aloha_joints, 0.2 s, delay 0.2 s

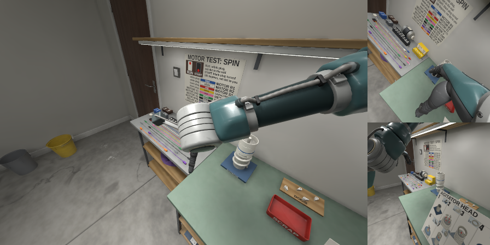R joints 140 30 -117 132 90 -80 123, 414 -51 380, 2 6 -100, 89 -46 -1, 96, tips 15 -12 123, 21 106 124, 4 106 125, -13 107 122, -28 104 102. Torso joints 769. Base. Head 0 35. Camera 141 -3 708, 82 0 -58, 0 -100 0
[2.450, 0.516, -2.045, 2.309, 1.567, -1.393, 2.153, 1.00, 0.015, -0.012, 0.123, 0.021, 0.106, 0.124, 0.004, 0.106, 0.125, -0.013, 0.107, 0.122, -0.028, 0.104, 0.102, 0.769, 0.000, 0.000, 0.000, 0.001, 0.611]

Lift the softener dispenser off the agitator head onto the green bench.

[2.443, 0.520, -2.022, 2.317, 1.628, -1.511, 2.218, 1.00, 0.015, -0.012, 0.123, 0.021, 0.106, 0.124, 0.004, 0.106, 0.125, -0.013, 0.107, 0.122, -0.028, 0.104, 0.102, 0.770, 0.000, 0.000, 0.000, 0.001, 0.611]
